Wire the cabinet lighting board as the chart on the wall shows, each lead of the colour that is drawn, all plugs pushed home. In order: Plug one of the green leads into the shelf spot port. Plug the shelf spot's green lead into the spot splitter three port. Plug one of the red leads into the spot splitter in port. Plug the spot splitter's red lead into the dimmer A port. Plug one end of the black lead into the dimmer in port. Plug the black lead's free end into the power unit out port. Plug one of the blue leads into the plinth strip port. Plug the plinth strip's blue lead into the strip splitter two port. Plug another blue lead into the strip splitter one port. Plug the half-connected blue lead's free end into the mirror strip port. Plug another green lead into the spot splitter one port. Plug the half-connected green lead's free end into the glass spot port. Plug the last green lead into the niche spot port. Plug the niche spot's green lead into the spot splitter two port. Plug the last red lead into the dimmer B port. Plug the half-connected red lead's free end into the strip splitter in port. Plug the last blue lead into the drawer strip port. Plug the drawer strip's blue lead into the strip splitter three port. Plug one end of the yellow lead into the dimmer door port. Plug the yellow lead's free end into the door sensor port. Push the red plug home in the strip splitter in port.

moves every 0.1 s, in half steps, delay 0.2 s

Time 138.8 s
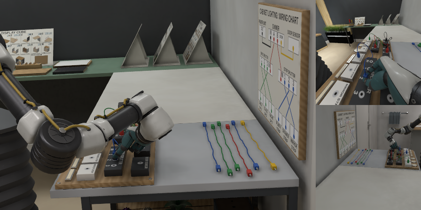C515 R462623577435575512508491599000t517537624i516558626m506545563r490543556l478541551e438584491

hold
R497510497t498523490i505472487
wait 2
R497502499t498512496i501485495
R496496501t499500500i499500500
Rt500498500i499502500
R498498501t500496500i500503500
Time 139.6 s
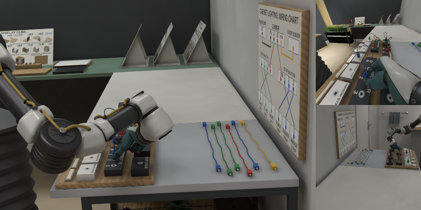C515 R462623577435575512508491599000t518537624i516558626m506545563r490543556l478541551e438584491

Rt500492500i500507499m500500502r500499502l500499501
R496496501t498492500i499507498m500497504r500500504l501497503
Rt498496500i499504499m500500505r500499504l500498505
R500492500m500500503r500499503
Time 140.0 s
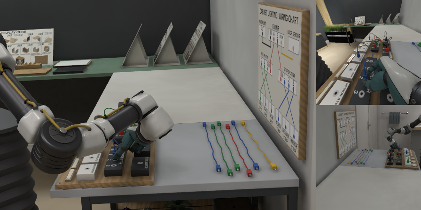C515 R462623577435575511508492599007t517532624i516563626m506545563r490543557l478541551e438584491

R514470497i500499500m500500507r500497504l500500502
R527442497500502500500i500498500r500498504l501500502
R530406500499506496500
R524380508495512493500r500500502l501500502
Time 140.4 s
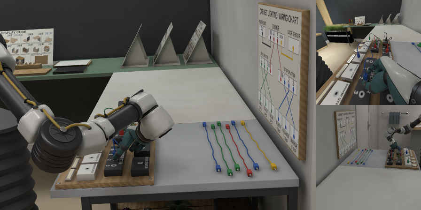C515 R463622577435575511507492599013t515528624i515567625m507543569r490541562l478539556e438582490

R523366522491516493500m500501501r500500502l500500502
R525368536490516491500
R538378554494520489500l500500501
R550396569497526486500
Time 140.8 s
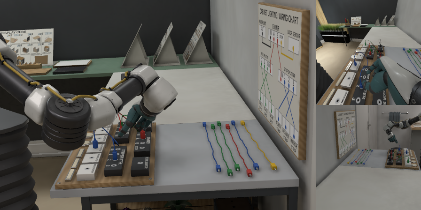C515 R468602578439578513514494599012t515528624i515566625m507543573r490540565l479539558e446566485

R564422584505532485500
R570444590509534484500
R571468592510536486500
R568480590509536488500
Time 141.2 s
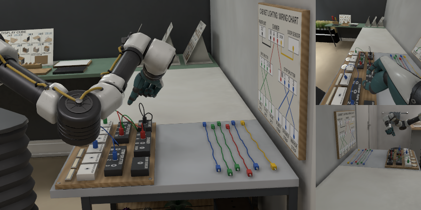C515 R478582590448583520529494596012t515528624i515566625m507544574r490540566l479539559e452571496

R566490589507536491500
R565498587504534492500
R564504585500534494500
R564510585496534495500
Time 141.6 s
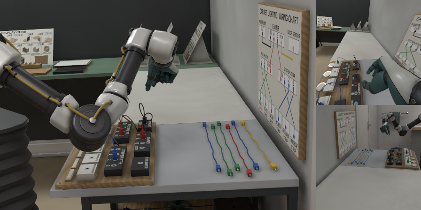C515 R492577607461585536549486586012t515528624i515566625m507544574r490540566l479539559e452584521

R562518584494534496500
R562532586490534497500
R560554585488534496500
R557578582485532495500
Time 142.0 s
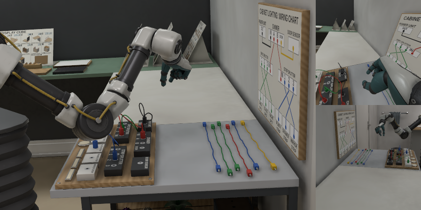C515 R505578624471586543566486573012t515528624i515566625m507544574r490540566l479539559e449587547

R545602567487528492500
R533614550488522491500
R523612534493516492500
R515596524495510491500
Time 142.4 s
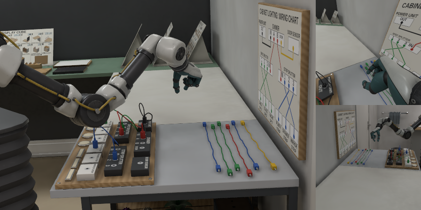C515 R517591639481589541580489560012t515528624i515566625m507544574r490540566l479539559e444584567

R507562513
R499530504499502496500
hold
hold
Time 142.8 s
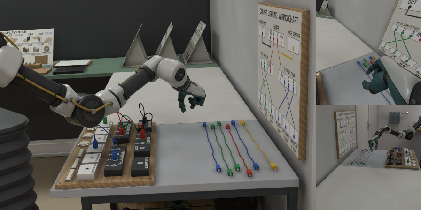C515 R521609644488591539583488554012t515528624i515566625m507544574r490540566l479539559e440585571

hold
hold
hold
hold
hold
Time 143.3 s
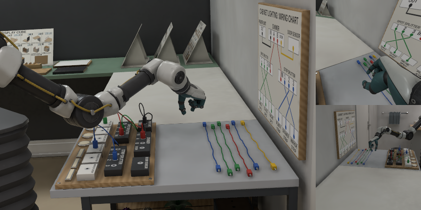C515 R521610644489591539584488553012t515528624i515566625m507544574r490540566l479539559e440586571

R497498499
hold
R499496496 B501501500
R500496494 B502503500
R499496492 B502504500
R497498492 B502504500
R499496490 B502504500
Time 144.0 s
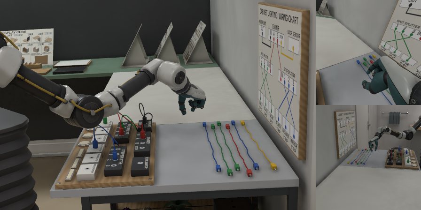C515 R522610644489591539584488553012t515528624i515566625m507544574r490540566l479539559e440586571

R502496487 B503505500
R503494484 B504506500
R501496485 B504507500
R500496483 B504507500
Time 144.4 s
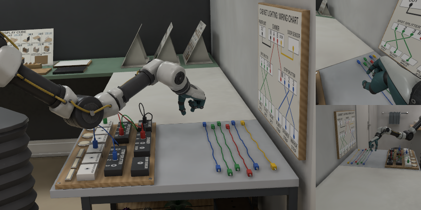C515 R521611644489591539584488553012t515528624i515566625m507544574r490540566l479539559e439587572

R499496479 B505508500
R502496476 B505509500
R505498477 B505509500
R504496475 B506510500
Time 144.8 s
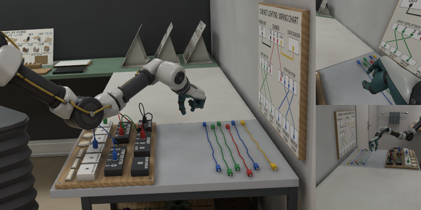C515 R521610644489591539584488553012t515528624i515566625m507544574r490540566l479539559e439588572

R503494473 B507510499
R503496473 B507511499
R503496473 B507512500
R504498469 B507513500
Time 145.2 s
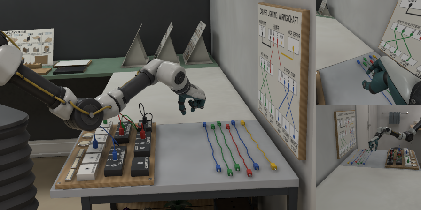C515 R521610644489591539584488553012t515528624i515566625m507544574r490540566l479539559e439589573

R504494469 B507512500
R505496466 B507513500
R505496466 B508514500
R505498466 B508514500
